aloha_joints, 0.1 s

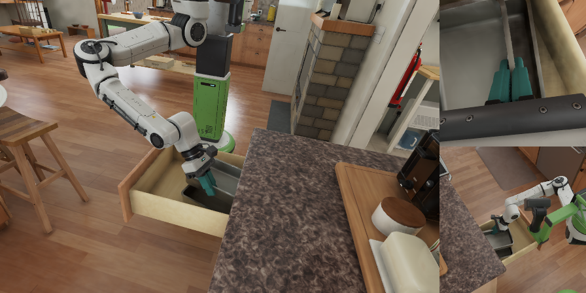R joints 35 81 -115 104 -106 33 0, 738 241 87, 16 55 -82, 96 -27 1, 7. Torso joints 409. Camera 1270 350 611, -82 -16 -55, -25 96 9
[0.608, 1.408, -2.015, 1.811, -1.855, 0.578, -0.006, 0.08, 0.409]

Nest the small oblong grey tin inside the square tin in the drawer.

[0.576, 1.401, -2.005, 1.792, -1.847, 0.589, 0.007, 0.00, 0.409]
